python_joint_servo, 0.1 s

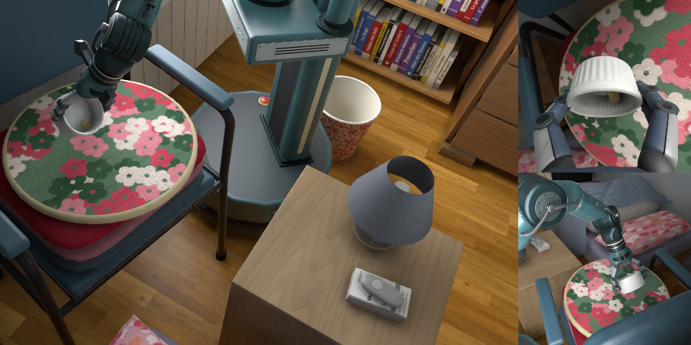R joints 6 -61 49 77 -36 53 -128, 531 278 751, 45 -19 -87, -82 -47 -32, 79, tips 0 -49 123, 10 44 123, -10 46 123. Torso joints 513. Camera 474 1007 1468, -28 -56 -78, -95 28 14
arm.servo_j([0.098, -1.065, 0.863, 1.342, -0.635, 0.927, -2.236])
arm.gripper.move(0.079)
arm.move_thumb(0.000, -0.049, 0.123)
arm.move_index(0.010, 0.044, 0.123)
arm.move_middle(-0.010, 0.046, 0.123)
torso.move(0.513)

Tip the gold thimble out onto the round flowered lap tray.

arm.servo_j([0.076, -1.068, 0.899, 1.339, -0.771, 0.971, -2.228])
arm.gripper.move(0.064)
arm.move_thumb(0.000, -0.011, 0.118)
arm.move_index(0.010, 0.013, 0.119)
arm.move_middle(-0.010, 0.014, 0.119)
